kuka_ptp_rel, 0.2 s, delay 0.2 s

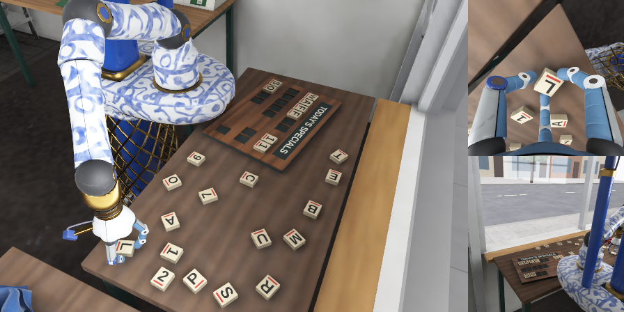R joints 91 59 29 81 -33 49 -163, 218 -521 17, 0 1 -100, -37 93 1, 41, tips 0 -26 145, 27 13 146, -27 13 146. Torso joints 576. Base. Camera 658 -837 777, -31 65 -69, 90 43 0

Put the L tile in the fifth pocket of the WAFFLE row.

PTP_REL {A1 0.57, A2 -2.53, A3 0.84, A4 2.15, A5 1.03, A6 0.47, A7 0.60}
GRIP(26.6)
